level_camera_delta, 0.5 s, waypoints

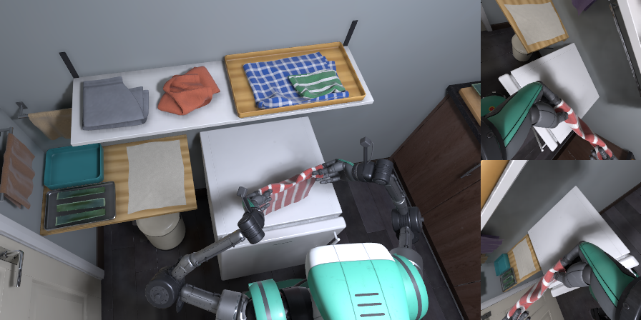R 304 1029 507, -93 36 -11, 18 69 70, 0, tips 15 39 125, 22 50 125, 4 49 126, -13 47 121, -28 49 109. L 129 1026 428, 70 35 63, 64 -70 -32, 0, tips 15 -39 125, 22 -51 126, 4 -48 126, -12 -47 122, -28 -49 109. Base. Camera 1360, 4 88 47, 100 -4 0

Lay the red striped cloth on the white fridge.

R440638631499498500500t501515495i498492497m501496498r500500500l500501500 L443642628499498500500t501487496i499508497m500504498r500499500 B500500500
